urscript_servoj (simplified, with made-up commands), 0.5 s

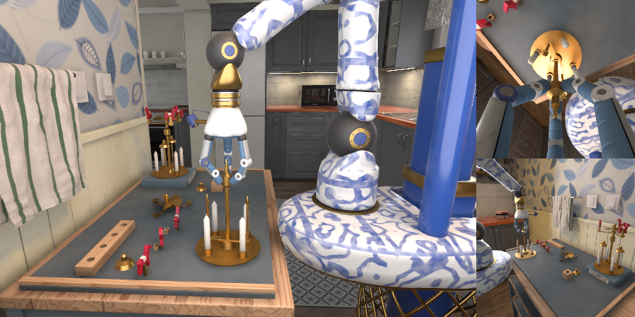R joints -2 -3 15 129 1 53 168, 351 87 1003, 1 0 -100, -88 -47 -1, 18, tips 0 -17 146, 15 8 146, -15 9 145. Torso joints 516. Camera 321 668 1191, 1 -97 -25, -100 -1 -1
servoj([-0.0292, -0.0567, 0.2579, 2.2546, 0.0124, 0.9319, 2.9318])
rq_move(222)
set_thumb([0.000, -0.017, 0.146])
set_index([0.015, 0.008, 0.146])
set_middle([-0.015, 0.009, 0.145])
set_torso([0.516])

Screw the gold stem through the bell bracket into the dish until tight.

servoj([-0.0392, -0.0557, 0.2463, 2.2540, 0.0140, 0.9317, 2.6672])
rq_move(218)
set_thumb([0.000, -0.018, 0.146])
set_index([0.016, 0.010, 0.146])
set_middle([-0.016, 0.010, 0.146])
